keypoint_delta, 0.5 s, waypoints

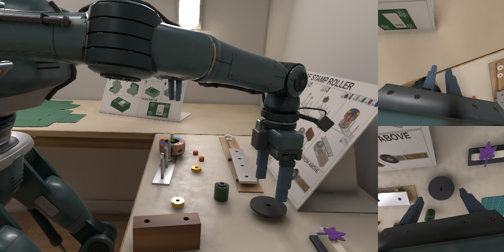R 174 260 496, -1 100 -1, 14 -1 -99, 84. L -50 198 1075, 0 100 -1, 83 -1 -56, 21. Base. Camera 328, 1 28 96, 100 -3 0

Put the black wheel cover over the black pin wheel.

R501543499501499501501500501 L499499499502501501502501501 B500500500
